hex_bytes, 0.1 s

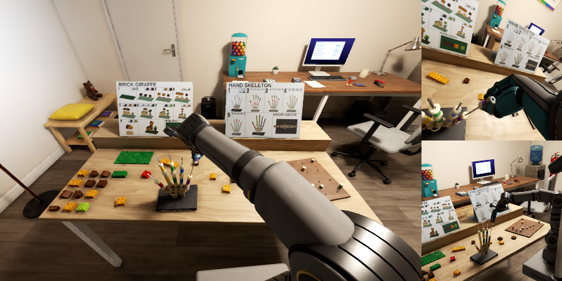R -50 400 414, -31 95 7, 53 12 84, 5, tips 13 30 104, 21 48 105, 6 49 105. Base. Camera 1415, 0 62 79, 100 0 0

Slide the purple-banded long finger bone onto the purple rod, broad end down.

8017FF84A8067F67F5FFF800800800800800800800800800800800800
